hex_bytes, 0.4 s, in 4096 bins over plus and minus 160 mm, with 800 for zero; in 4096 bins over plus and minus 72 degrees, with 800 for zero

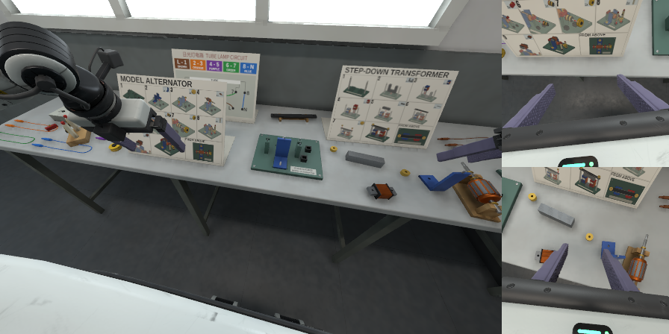R 561 319 320, 2 87 49, 100 0 -4, 70. L -258 303 345, 2 91 42, 100 0 -4, 128. Base. Head 12 48. Camera 495, 0 75 66, 100 0 0

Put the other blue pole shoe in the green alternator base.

6D1C5D8778227F77D3734800800800800800800000800800800800800
